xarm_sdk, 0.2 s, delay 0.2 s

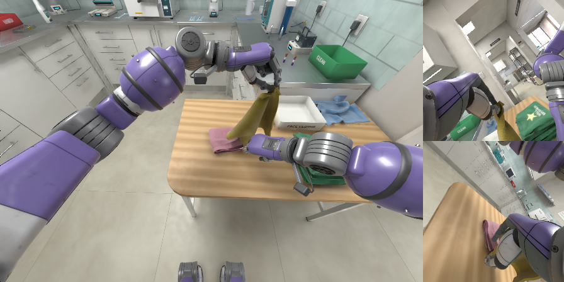R 425 -149 896, 36 -9 -93, 48 87 11, 21, tips 15 21 124, 15 72 125, 7 43 74, -10 40 66. L 509 -160 1107, -3 -67 -74, 2 74 -67, 0, tips 17 -41 123, 16 -57 125, 6 -45 63, -11 -43 56. Base. Head 0 52. Camera 161 0 1309, 62 0 -78, 0 -100 0
right.set_servo_cartesian([424.7, -149.5, 896.4, 173.5, 20.8, 148.7])
right.set_gripper_position(188)
right.move_thumb(14.9, 21.4, 124.2)
right.move_index(15.2, 72.3, 125.5)
right.move_middle(6.6, 43.1, 74.0)
right.move_ring(-9.9, 40.3, 66.1)
left.set_servo_cartesian([509.3, -160.3, 1106.6, -137.7, -0.2, 177.9])
left.set_gripper_position(0)
left.move_thumb(17.5, -41.0, 123.1)
left.move_index(16.0, -57.3, 125.1)
left.move_middle(6.4, -45.3, 62.6)
left.move_ring(-10.7, -42.8, 55.5)
base.move(0.0, 0.0, 0.0)
head.move(-0.1, 51.7)

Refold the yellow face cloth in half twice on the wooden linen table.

right.set_servo_cartesian([421.0, -184.4, 903.2, 167.6, 11.9, 137.1])
right.set_gripper_position(205)
right.move_thumb(15.0, 20.8, 124.2)
right.move_index(15.2, 72.8, 125.5)
right.move_middle(5.8, 43.1, 73.5)
right.move_ring(-9.9, 40.3, 66.2)
left.set_servo_cartesian([509.2, -160.3, 1106.8, -137.8, -0.2, 177.9])
left.move_thumb(17.3, -55.7, 117.3)
left.move_index(18.8, -39.0, 117.6)
left.move_middle(6.4, -44.6, 62.7)
left.move_ring(-10.8, -42.9, 55.5)
